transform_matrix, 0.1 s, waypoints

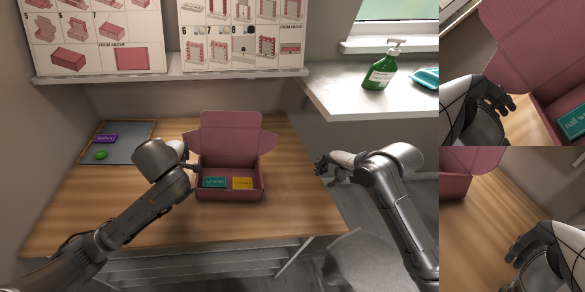R 545 -351 822, 0 0 -100, 94 35 0, 36, tips 14 25 134, 25 77 135, 7 77 135, -11 77 132. L 533 139 875, 12 0 -99, -99 -4 -12, 65, tips 12 -10 134, 25 -91 135, 6 -92 135, -11 -92 131. Base. Head 2 45. Camera 135 2 1373, 71 3 -71, 4 -100 0
right matrix: -0.348 0.938 0.001 0.545 0.938 0.348 0.001 -0.351 0.001 0.001 -1.000 0.822; gripper: 0.036; thumb: 0.014 0.025 0.134; index: 0.025 0.077 0.135; middle: 0.007 0.077 0.135; ring: -0.011 0.077 0.132
left matrix: 0.039 -0.992 0.123 0.533 -0.999 -0.039 0.000 0.139 0.005 -0.123 -0.992 0.875; gripper: 0.065; thumb: 0.012 -0.010 0.134; index: 0.025 -0.091 0.135; middle: 0.006 -0.092 0.135; ring: -0.011 -0.092 0.131
base: 0.000 0.000 0.000
head: 0.040 0.780

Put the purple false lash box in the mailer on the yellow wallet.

right matrix: -0.350 0.937 0.000 0.546 0.937 0.350 0.000 -0.352 0.000 0.000 -1.000 0.821; gripper: 0.037; index: 0.025 0.078 0.135; middle: 0.007 0.078 0.135; ring: -0.011 0.077 0.131
left matrix: 0.032 -0.995 0.093 0.543 -0.999 -0.032 0.008 0.207 -0.005 -0.093 -0.996 0.873; thumb: 0.012 -0.011 0.134; index: 0.024 -0.091 0.135; ring: -0.011 -0.091 0.131
head: 0.043 0.780
